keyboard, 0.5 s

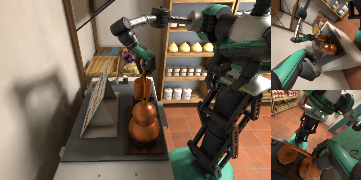R 39 356 687, -4 100 3, 100 4 -5, 9, tips 14 33 124, 23 56 125, 6 58 125, -11 43 56, -22 42 51. L 200 226 345, -41 90 -12, 29 1 -96, 22, tips 15 -28 124, 24 -65 125, 7 -65 125, -10 -40 66, -21 -39 60. Base. Camera 1564, 0 55 83, 100 0 0

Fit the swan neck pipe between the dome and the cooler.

R> a2 l2 x9 L> x1
